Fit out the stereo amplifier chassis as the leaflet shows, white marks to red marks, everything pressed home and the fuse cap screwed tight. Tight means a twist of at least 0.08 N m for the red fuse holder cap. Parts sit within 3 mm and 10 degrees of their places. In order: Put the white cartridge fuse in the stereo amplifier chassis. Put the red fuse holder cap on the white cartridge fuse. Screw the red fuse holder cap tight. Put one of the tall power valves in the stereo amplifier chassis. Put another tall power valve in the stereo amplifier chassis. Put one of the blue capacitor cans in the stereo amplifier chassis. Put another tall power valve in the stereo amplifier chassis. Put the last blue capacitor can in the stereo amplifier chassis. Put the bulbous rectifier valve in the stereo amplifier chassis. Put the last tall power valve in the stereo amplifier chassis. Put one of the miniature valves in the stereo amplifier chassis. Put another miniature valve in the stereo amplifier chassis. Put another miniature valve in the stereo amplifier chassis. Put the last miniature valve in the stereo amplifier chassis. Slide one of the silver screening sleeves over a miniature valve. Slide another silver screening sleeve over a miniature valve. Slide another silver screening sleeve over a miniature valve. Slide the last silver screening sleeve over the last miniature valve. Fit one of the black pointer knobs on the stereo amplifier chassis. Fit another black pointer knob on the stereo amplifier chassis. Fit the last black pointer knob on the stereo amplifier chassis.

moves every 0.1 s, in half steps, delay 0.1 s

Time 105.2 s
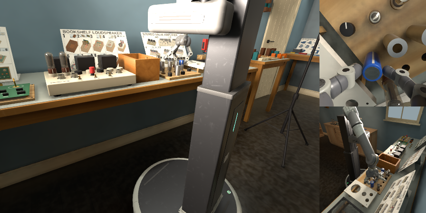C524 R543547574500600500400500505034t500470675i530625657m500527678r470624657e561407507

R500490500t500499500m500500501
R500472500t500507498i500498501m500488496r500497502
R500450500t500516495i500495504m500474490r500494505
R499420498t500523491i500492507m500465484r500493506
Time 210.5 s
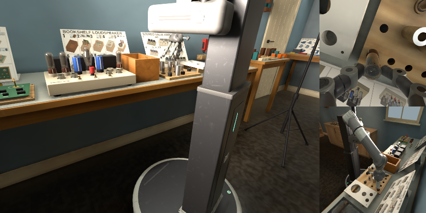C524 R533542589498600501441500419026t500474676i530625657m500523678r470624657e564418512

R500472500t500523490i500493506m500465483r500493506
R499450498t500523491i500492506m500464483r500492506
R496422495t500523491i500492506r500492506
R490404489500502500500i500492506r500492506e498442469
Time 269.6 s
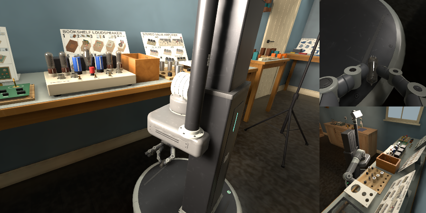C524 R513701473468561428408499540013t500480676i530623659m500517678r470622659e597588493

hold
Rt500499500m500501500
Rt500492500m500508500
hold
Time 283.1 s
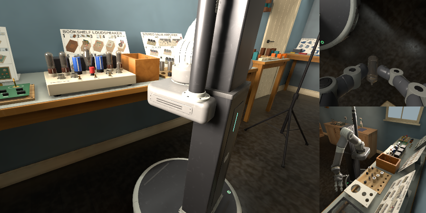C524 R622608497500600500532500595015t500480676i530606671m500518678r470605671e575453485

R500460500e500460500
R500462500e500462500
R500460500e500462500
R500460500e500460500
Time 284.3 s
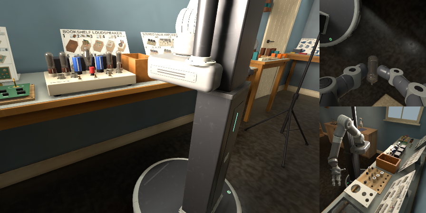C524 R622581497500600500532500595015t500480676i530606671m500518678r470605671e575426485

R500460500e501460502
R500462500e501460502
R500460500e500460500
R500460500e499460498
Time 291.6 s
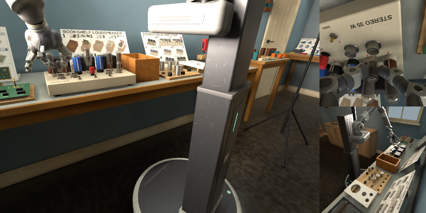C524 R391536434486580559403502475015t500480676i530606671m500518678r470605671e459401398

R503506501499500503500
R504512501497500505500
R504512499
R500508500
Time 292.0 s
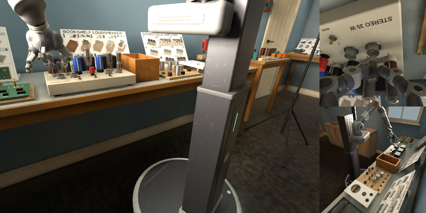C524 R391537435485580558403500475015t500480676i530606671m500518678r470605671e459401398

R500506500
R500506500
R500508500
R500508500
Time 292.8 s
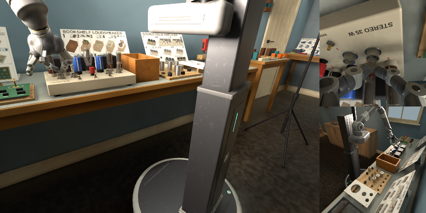C524 R391540434484580558403499475006t500483675i530608669m500513677r470608669e458403397

Ri500508493r500508494
Ri500504496r500505496
Rt500495500m500505500
Rt500490500i500503497m500510500
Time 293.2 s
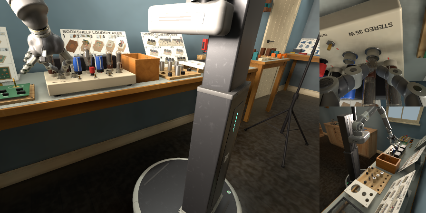C524 R391540434484580558403499475012t500481676i530623659m500516678r470623658e458403397

Rt500491500i500503497
hold
Ri500505496
hold
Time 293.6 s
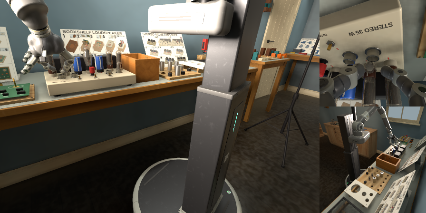C524 R391540434484580558403499475029t500473676i530621660m500525678r470624657e458403397

Ri500504496
Ri500501499
hold
hold
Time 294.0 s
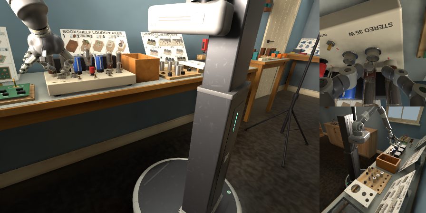C524 R391540434484580558403499475031t500472676i530625656m500526678r470624657e458403397

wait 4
R501502504496500499500
R502504508491500497500
R504504511488500495500
R504504511489500497500
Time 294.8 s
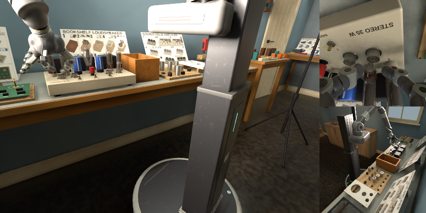C524 R392540435485582555403500475031t500472676i530625656m500526678r470624657e457402400

R503504510489500497500
R501504508486498496500
R499504511484498497500
R498504513486500496500
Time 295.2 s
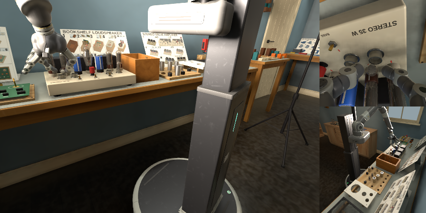C524 R392541437487587548403500474031t500472676i530625656m500526678r470624657e457399407

R497506511486500496500
R497506509486500496500
R497504511486500496500
R499502509487498498500
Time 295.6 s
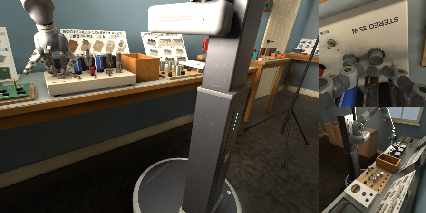C524 R392543439490592539403500474031t500472676i530625656m500526678r470624657e455398417

R499502504491498499500
hold
hold
R500500500t500504500m500496500
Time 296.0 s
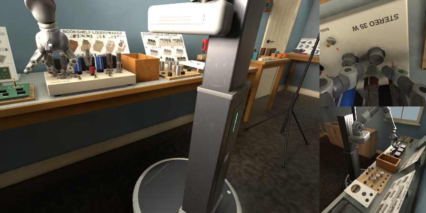C524 R391543440491594533404500473031t500472676i530625656m500526678r470624657e455398423

Rt500505500m500495500
Rt500505500
Rt500505500m500495500
Rt500505500m500495500
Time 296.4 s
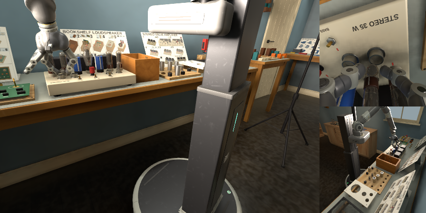C524 R391543440491594533404500473023t500476676i530625656m500522678r470624657e455398423

Rt500505500m500495500
Rt500501499m500498499
Rt500504498i500496503m500492497r500497503
Rt500507497i500493506m500487495r500493506
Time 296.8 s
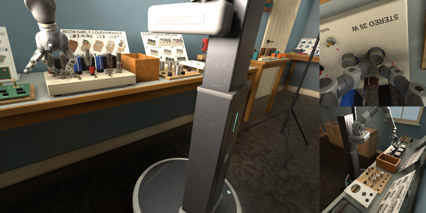C524 R391543440491594533404500473018t500479676i530625656m500520679r470624657e455398423

Rt500509496i500493506m500485494r500493506
Rt500510497i500492506r500492506
Ri500492506r500492506
Ri500492506r500492506
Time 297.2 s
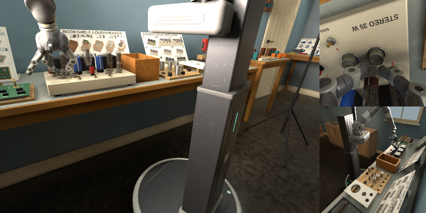C524 R391543440491594533404500473016t500479675i530618663m500518678r470617663e455398423

Ri500492505r500492505
Ri500492505r500492505
Ri500492505r500492505
Ri500492505r500492505
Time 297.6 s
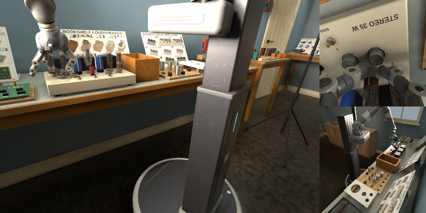C524 R391543440491594533404500473016t500480676i530608670m500519678r470608670e455398423

R502496499i500492505r500492504
R501492497
R502488493
R503482491i500499500r500496501
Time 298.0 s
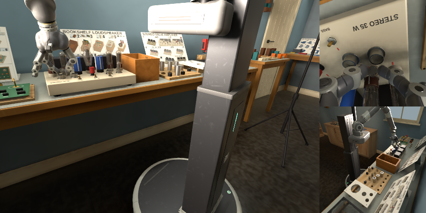C524 R391542440491594533404500473016t500480676i530599675m500519678r470598675e456397423

R502476487
R503474484
R506478486i500498500
R505486488
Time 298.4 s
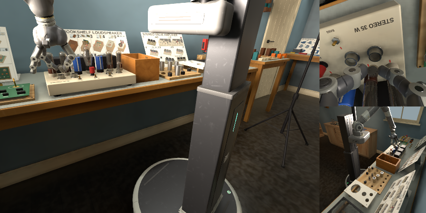C524 R392538437491594533404500473016t500480676i530598675m500519678r470594676e458394422

R502492493i500497501
hold
R500500500
hold
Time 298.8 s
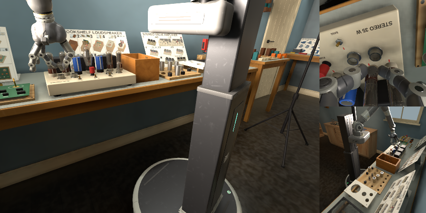C524 R392536435491594533404500473016t500480676i530595676m500519678r470594676e459393421

R499500498499498498500t500508497m500487495
R504498492496484493500t500507497m500489496
R508498487491466486500t500506498m500491497
R509498482486454483500
R510498480484448482500t500505498m500492497
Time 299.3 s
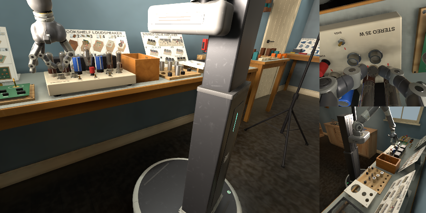C524 R393536433492595529408504461016t500479676i530594676m500519678r470594676e460392425

R510498478484444482500i500501500r500501500
R510498478484440484500i500502499m500493498r500503499
R509500482487436485500t500504499i500503499r500504499
R506502487487434487500i500504498
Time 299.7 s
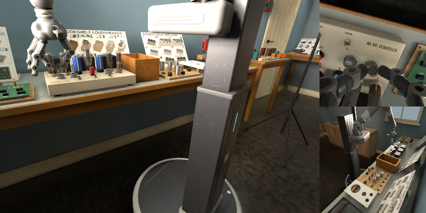C524 R396535428496599515434508425016t500479675i530595676m500519678r470595676e460392437

R503504491491430490500r500503499
R502504493493426492500
R504504492496424493500i500503499r500502499
R503504495496424493500r500502499
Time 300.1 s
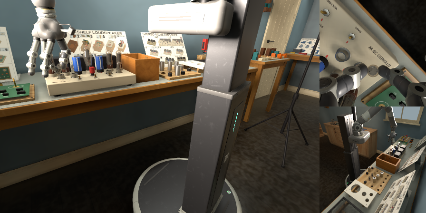C524 R397536426498600507483506402017t500479676i530599674m500519678r470599674e460394447

R503504495494424496500i500502499
R503504497494426496500m500494498r500502499
R503506497494430496500
R501506496495436497500
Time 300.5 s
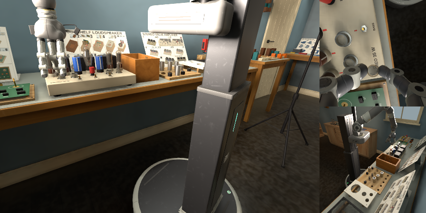C524 R398537425499600503540503408017t500479676i530601673m500519678r470601674e460398454

R501514497496456499500
R501522497498476501500
R501516497498490501500
hold
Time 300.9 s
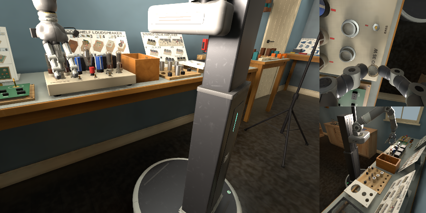C524 R398540424500600500569500428017t500479676i530602673m500519678r470602673e459401459

R500500500500500500500
hold
R500500500
R503502503
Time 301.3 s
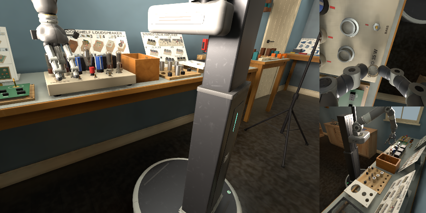C524 R398541424500600499570500429017t500479676i530602673m500519678r470602673e459402459

R506506504
R506508506
R506506506
R509506508
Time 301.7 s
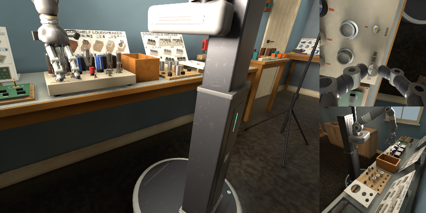C524 R399542425500600499570500429017t500479676i530602673m500519678r470602673e459402459

R509506510
R509508510
R509508510
R507508508
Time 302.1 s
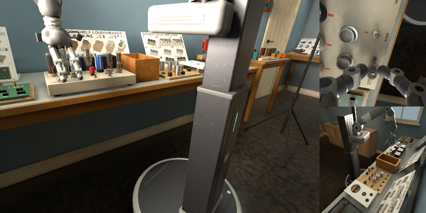C524 R400543426500600499570500429017t500479676i530602673m500519678r470602673e459402460

R507508508
R506510506
R506510504
R503508503
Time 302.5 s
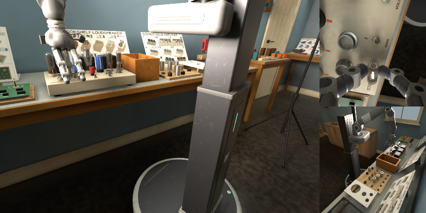C524 R402545428500600499570500429017t500479676i530602673m500519678r470602673e459402461

R503508501
R503506501
hold
hold
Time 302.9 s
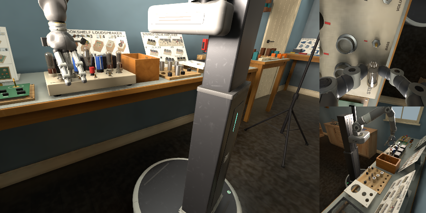C524 R402547429500600499570500429017t500479676i530602673m500519678r470602673e459403461

R500502500t500502499m500497499
R500504500t500501500m500499500
Rt500498500m500501500
Rt500496500m500503500
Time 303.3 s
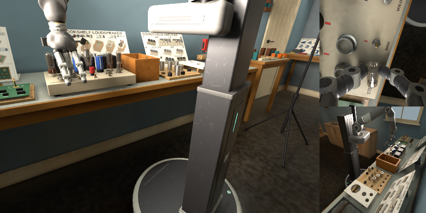C524 R402547429500600500570500429017t500479676i530602673m500520678r470602673e459403461

Rt500495500m500504500
Rt500493500i500507496m500506500r500506496
Rt500492501i500514491m500507500r500514491
Rt500492501i500516489m500507500r500516489
Rt500493501i500515489r500514490
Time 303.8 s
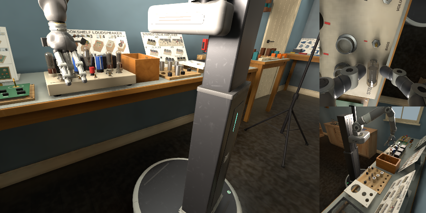C524 R402547428500600500570500429026t500475675i530607670m500524678r470607670e459403461

Ri500511492r500511492
Rt500497501i500508494m500499500r500508494
Rt500505499i500501500m500491498r500501499
Rt500511497i500495504m500483495r500494505
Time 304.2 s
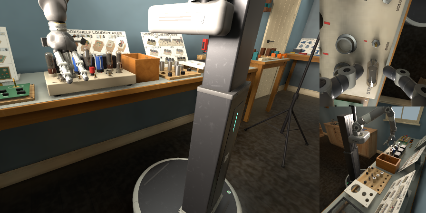C524 R403547428500600500570500429034t500471675i530624658m500529678r470623658e459403461

Rt500514496i500492507m500481493r500491508
R500502500503500497500t500498501i500503497m500505502r500503497
R497498497508500491500t500493503m500510504r500506495
R494498494514498485500t500492503i500505495m500512504r500507494
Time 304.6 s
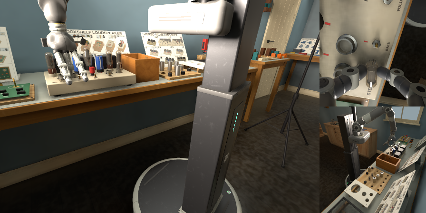C524 R403547429501600501570500429016t500478674i530620662m500517675r470616665e458403460

R491500492520498479500t500493502i500505496m500505502r500506495
R489502491524500476500t500494501m500501500
R488502489527500474500
R489504491527498472500t500495501i500501499
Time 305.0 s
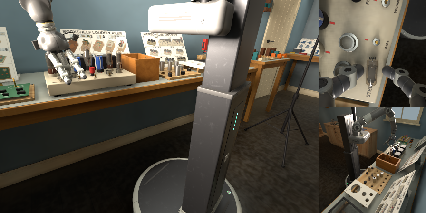C524 R401546427515598514570499429032t500472676i530624658m500527679r470624657e452408450

R489504491527498472500m500499500
R489504491527498474500t500497501
R489506491527500474500
R489506491529500472500t500498501
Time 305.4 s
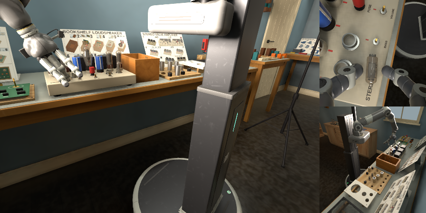C524 R400547426533588533571500430033t500470676i530625657m500526678r470625657e443420434

R489506491529498472500
R491506492524498477500t500499501
R494504494518498484500
R497504497511498488500t500501500
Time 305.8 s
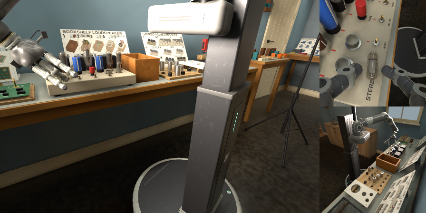C524 R398547424549572549571500430034t500469677i530625657m500526678r470625657e439438417

hold
Rt500502499
Rt500503499
R502500499500500500500
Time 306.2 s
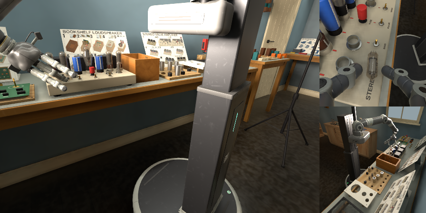C524 R397547424552567553572500430033t500469677i530625657m500526678r470625657e438444412

R503502501500502500500t500507499m500495500
R503504503500504500500
R504504505m500495500
R503504503499502498500t500505500m500495500
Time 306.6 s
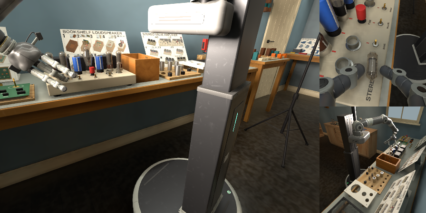C524 R398547424553567552570500429025t500474676i530625657m500522678r470625657e438444413

Rt500505500m500495500
hold
Rt500501500
Rt500505498i500497502m500492497r500498502
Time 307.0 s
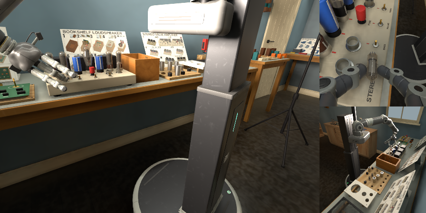C524 R398547424553567552570500429018t500477676i530625657m500518679r470625657e438445413

Rt500509496i500493506m500486494r500494505
Rt500512495i500493506m500483492r500491508
Ri500492506m500484493r500492507
R502500499i500492506r500492506
R502494499t500511497i500492506r500492506
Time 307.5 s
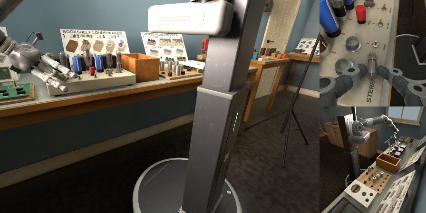C524 R398548424553567552570500429014t500478675i530617663m500516677r470618663e438445413

R503484501t500509497i500492505m500487495r500493505
R501484502t500505499i500492505m500492498r500497502
R500492500t500504499i500492505m500494498
Ri500492505r500502499
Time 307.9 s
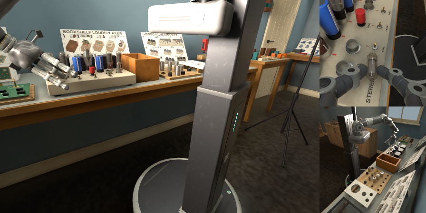C524 R398545424553567552570499429015t500478675i530607670m500517678r470607671e438442413

hold
Ri500497501
R501490502496502508500
R501474504490506520500e510422551
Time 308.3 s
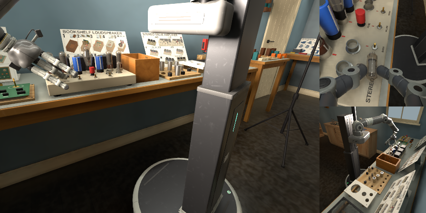C524 R398545424553567552570499429016t500478676i530600674m500517678r470608670e438442413

R502466506484516537500t500505498i500498501m500492497
R502474506482528548500t500507498i500496502m500490496
R503480503481538552500t500508498m500488496
R503482501479544553500t500509497i500497501m500487495r500499500
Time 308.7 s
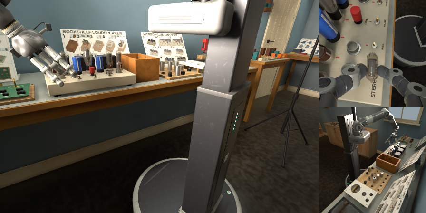C524 R398540425540583539560509421015t500478675i530598675m500517678r470609670e442422427

R503482503478548549500t500510497i500498501m500485494
R504484505479552545500t500510496m500483493r500498501
R502488506483558539500r500495503
R501492504487564531500t500511496i500499500m500482493r500493504
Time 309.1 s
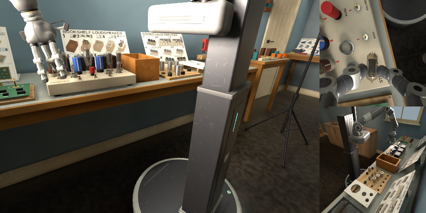C524 R398537425516597516524512404014t500479675i530595676m500517678r470607670e453403444

R503496501493566523500r500495503
R503498501497568516500
R500500500502568514500r500498501
R500500500509568516500
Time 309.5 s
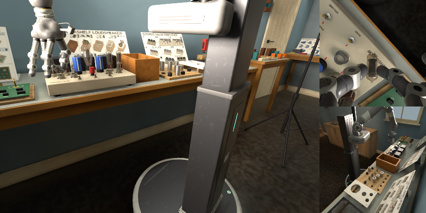C524 R398536425502600506472507404014t500479675i530594676m500517678r470601674e459395446

R503502497516564518500
R501502496524556522500
R501504496529548524500r500499500
R501504496531538526500e500502401
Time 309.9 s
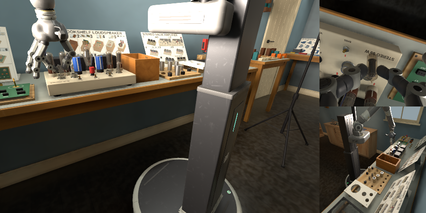C524 R398537425494598519430509430014t500479675i530594676m500517678r470600675e461391431

R501504496533530525500r500498501e498514415
R499504498535528524500r500497501
R499506496536528528500
R498508494535524531500
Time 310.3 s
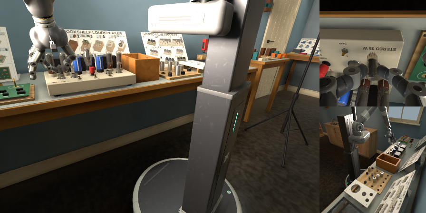C524 R398538425484589543412507453014t500479675i530594676m500517678r470598675e461393411

R499514496526516523500r500498500
R499518498517508513500
hold
R500504500503500503500
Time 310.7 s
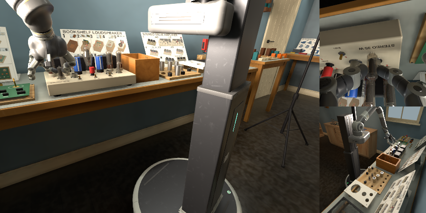C524 R397540424478577560406500466014t500479675i530594676m500517678r470595676e460401393

Rt500509497m500485494
Rt500505498m500490496r500500501
Rt500504499i500501500m500492497r500501500
R500504500i500502499r500502500
